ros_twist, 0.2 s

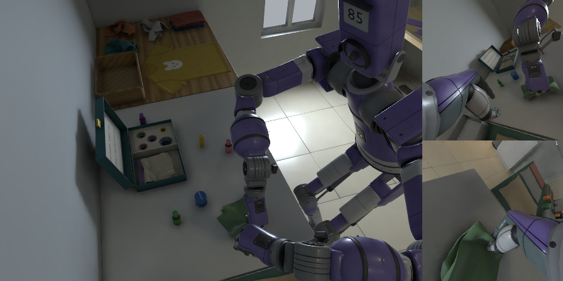R 492 140 32, 28 -26 -92, -9 95 -29, 0, tips 15 38 125, 17 52 126, 6 45 63, -10 43 56. L 555 288 188, 15 -21 -97, -55 79 -26, 13, tips 15 -27 124, 15 -67 126, 6 -44 74, -10 -40 66. Base. Camera 711 624 971, -15 -68 -72, -96 27 -5

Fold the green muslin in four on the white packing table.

right_twist: {linear: {x: 0.001, y: 0.014, z: -0.020}, angular: {x: -0.07, y: -0.01, z: 0.00}}
right_gripper: {position: 0.000}
right_thumb: {thumb_x: 0.000, thumb_y: 0.000, thumb_z: 0.000}
right_index: {index_x: 0.000, index_y: 0.000, index_z: 0.000}
right_middle: {middle_x: 0.000, middle_y: 0.000, middle_z: 0.000}
right_ring: {ring_x: 0.000, ring_y: 0.000, ring_z: 0.000}
left_twist: {linear: {x: 0.001, y: 0.005, z: 0.002}, angular: {x: 0.00, y: 0.00, z: 0.00}}
left_gripper: {position: 0.014}
left_thumb: {thumb_x: 0.000, thumb_y: 0.000, thumb_z: 0.000}
left_index: {index_x: 0.000, index_y: 0.000, index_z: 0.000}
left_middle: {middle_x: 0.000, middle_y: 0.000, middle_z: 0.000}
left_ring: {ring_x: 0.000, ring_y: 0.000, ring_z: 0.000}
cmd_vel: {linear: {x: 0.000, y: 0.000}, angular: {z: 0.00}}
